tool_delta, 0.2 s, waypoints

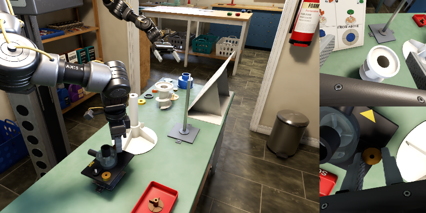R -135 511 590, -1 100 0, -31 0 95, 27. L 62 371 1140, 42 41 -81, -84 -17 -52, 110. Base. Camera 1356, 1 51 86, 100 -2 0

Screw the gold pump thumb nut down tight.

R500500500500500521496 L500500500 B500500500
